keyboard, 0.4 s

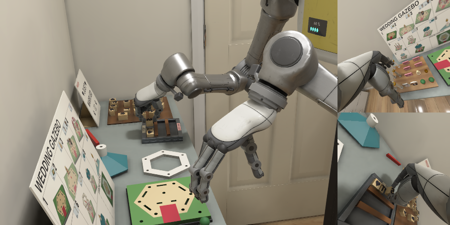R -96 536 1200, -1 93 38, -100 0 -2, 10, tips 16 32 134, 17 67 135, 7 48 68, -12 47 60. L 85 379 574, 0 100 0, 91 0 41, 104, tips 9 10 133, 25 -112 135, 6 -113 135, -11 -113 131. Base. Camera 596, -2 39 92, 100 5 0

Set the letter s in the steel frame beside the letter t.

R> f15 s3 x10
